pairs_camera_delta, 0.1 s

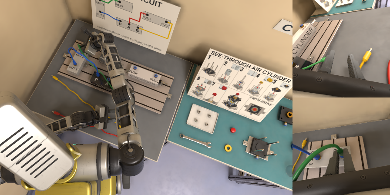R -339 -261 1204, -72 5 69, 24 -92 32, 12. L -139 87 1152, 79 -5 62, -13 96 24, 33. Base. Camera 1182, 6 -30 -95

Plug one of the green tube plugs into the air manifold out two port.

R: position x=+0 y=+2 z=+5 rotation rx=+0.1 ry=+0.0 rz=+0.0 grip=-12 | L: position x=+0 y=+0 z=+0 | base forward=+0 left=+0 turn_left=+0.0
